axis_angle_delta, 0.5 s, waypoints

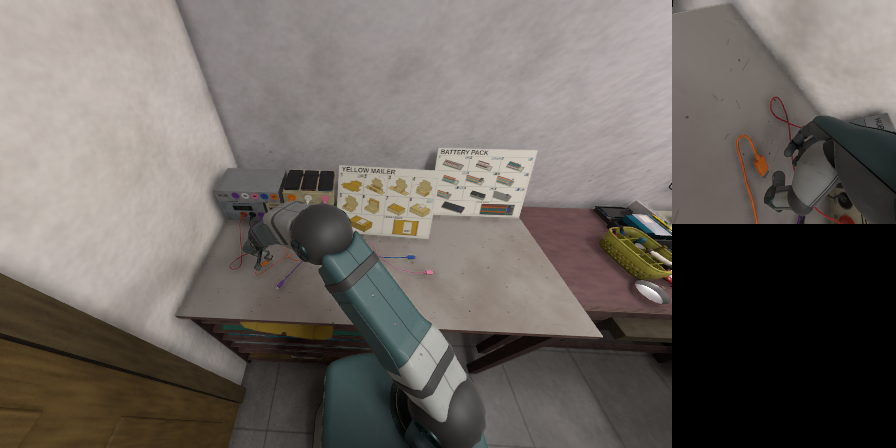R 500 476 35, 21 -22 -95, 31 94 -15, 14, tips 17 26 106, 17 68 107, 6 43 74. Base. Camera 20 177 757, 68 3 -74, 4 -100 0

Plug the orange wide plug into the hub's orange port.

position: -0.6 -0.1 -1.6; rotation: 0.47 -0.79 0.40 14.7; gripper: 1.4; thumb: 0.0 0.0 0.0; index: 0.0 -0.1 0.0; middle: 0.0 0.0 0.0
base: 0.0 0.0 0.0
